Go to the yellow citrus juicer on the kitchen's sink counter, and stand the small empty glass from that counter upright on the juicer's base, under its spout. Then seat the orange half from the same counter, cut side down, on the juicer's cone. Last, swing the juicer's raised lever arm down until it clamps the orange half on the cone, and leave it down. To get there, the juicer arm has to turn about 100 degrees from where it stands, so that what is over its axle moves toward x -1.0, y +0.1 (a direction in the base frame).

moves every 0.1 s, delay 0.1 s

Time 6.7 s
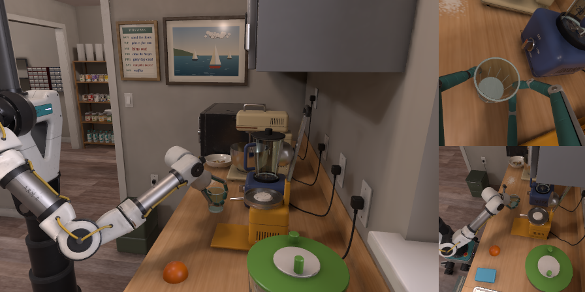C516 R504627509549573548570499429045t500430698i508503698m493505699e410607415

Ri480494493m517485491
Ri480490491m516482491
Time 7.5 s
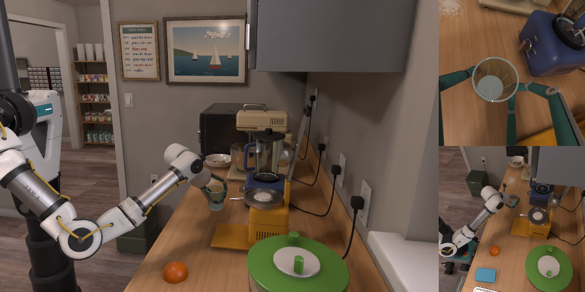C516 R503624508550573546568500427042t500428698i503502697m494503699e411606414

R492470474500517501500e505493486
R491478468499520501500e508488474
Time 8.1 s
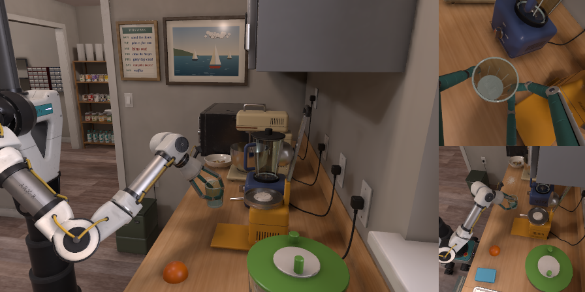C516 R501615492561574528542500409042t500428698i503502697m494502699e414602405

R490502459500523502500e510476466
R490501459500523502500e511474469
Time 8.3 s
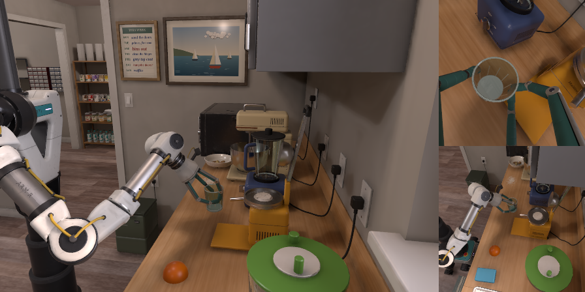C516 R499615485564574520530500404042t500428698i503502697m494502699e415599399

R491502459499523502500e511473471
R491502459499523501500e511472473
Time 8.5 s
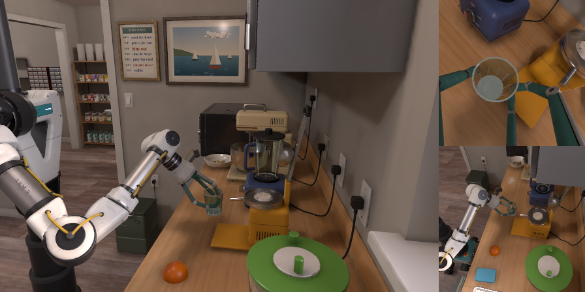C516 R498616477565575512517500401042t500428698i503502697m494502699e417595394

R492502461500523501500e512470476
R492501464500521501500e511470478
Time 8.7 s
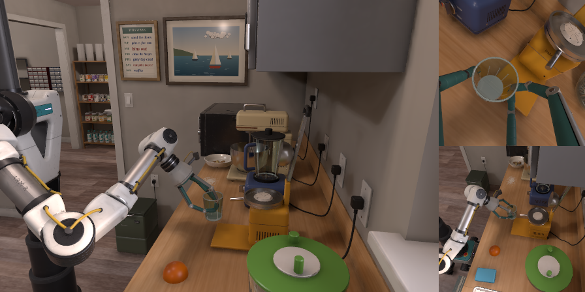C516 R497616470566575503504500400042t500428698i503502697m494502699e418590389

R494500470500517501500e509475483
R495500478500513501500e506482488
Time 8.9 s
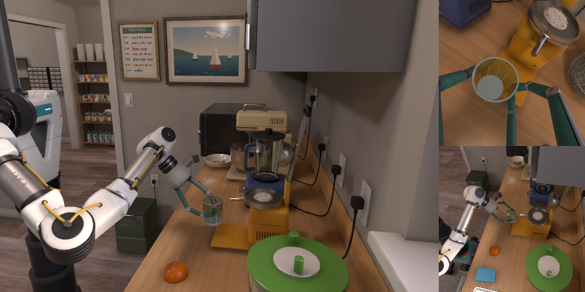C516 R495617464566575495493500400042t500428698i503502697m494502699e420586385

R496499488500508501500e504490493
hold
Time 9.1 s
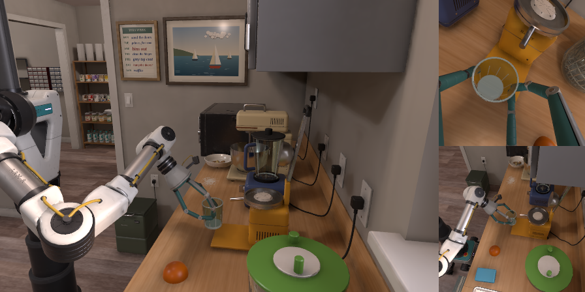C516 R495617460565576491486500401042t500428698i503502697m494502699e421582383

hold
R499499500
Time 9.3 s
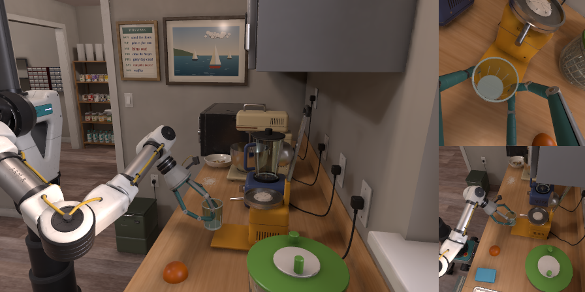C516 R494617459564576489484500401042t500428698i503502697m494502699e422581383

hold
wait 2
R508500500e503492497
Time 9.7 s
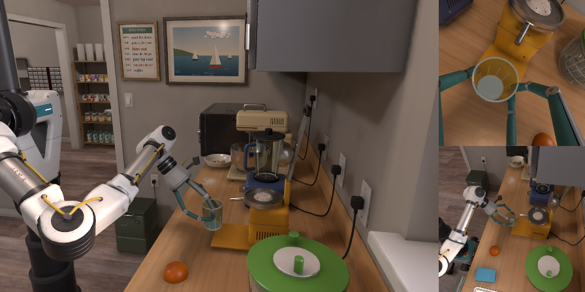C516 R494617458564576489484500401042t500428698i503502697m494502699e422581383

R518502499e507483495
R529503497e512473494
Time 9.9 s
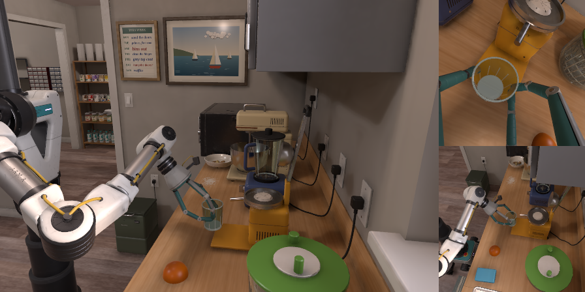C516 R495617458564576489484500401042t500428698i503502697m494502699e422581383

R535505496e512474496
R533507496
